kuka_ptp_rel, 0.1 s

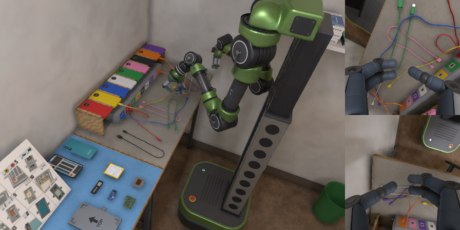R joints 35 -24 135 -20 -74 -145, 300 -414 142, 8 -1 -100, -34 94 -3, 18, tips 0 -18 130, 12 17 131, -12 17 131. L joints -41 0 118 -38 -96 -120, 424 9 163, 6 -5 -100, 88 48 3, 19, tips 0 18 129, 12 -17 131, -12 -17 131. Torso joints 749. Base. Camera 67 1113 1063, 22 -70 -68, -92 -38 9

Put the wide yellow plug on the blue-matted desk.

L: PTP_REL {A1 -1.16, A2 2.15, A3 -3.34, A4 0.66, A5 1.72, A6 -0.52}
L: GRIP(18.2)
